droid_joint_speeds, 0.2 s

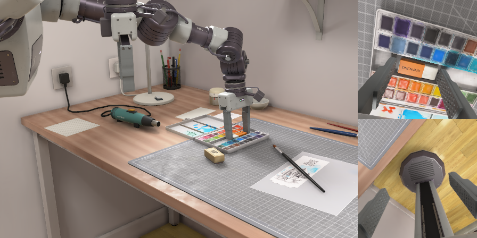R joints 123 9 -93 136 -67 24 -139, 309 -17 295, 0 0 -100, 0 -100 0, 104. L joints 79 14 -135 20 -52 41 56, 660 316 16, 4 -8 -100, -87 -49 0, 68. Torso joints 716. Camera 258 -948 511, 16 93 -32, 98 -18 -3

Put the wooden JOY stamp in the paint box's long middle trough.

[0.00, 0.00, 0.00, 0.00, 0.00, 0.00, 0.00, 0.00, 0.27, 0.25, 0.76, 0.56, -0.61, -0.75, -0.43, 0.56, 0.000]
